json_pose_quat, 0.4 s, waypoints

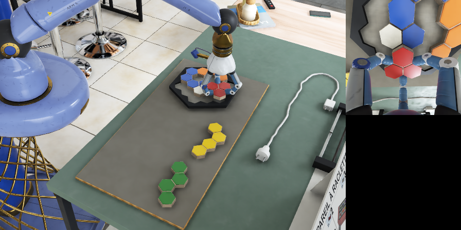R 615 224 38, 2 1 -100, 70 71 2, 43, tips 0 -30 136, 26 14 132, -25 14 133. Base. Camera 728 -795 864, -19 71 -68, 97 26 0
{"arm": {"position": [0.615, 0.224, 0.038], "rotation": [0.006, 0.378, 0.926, 0.007], "gripper": 0.043, "thumb": [0.000, -0.030, 0.136], "index": [0.026, 0.014, 0.132], "middle": [-0.025, 0.014, 0.133]}, "base": [0.000, 0.000, 0.000]}

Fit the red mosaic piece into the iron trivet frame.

{"arm": {"position": [0.616, 0.224, 0.028], "rotation": [0.006, 0.377, 0.926, 0.007], "gripper": 0.028, "thumb": [0.000, -0.013, 0.128], "index": [-0.003, 0.004, 0.113], "middle": [0.002, 0.003, 0.113]}}
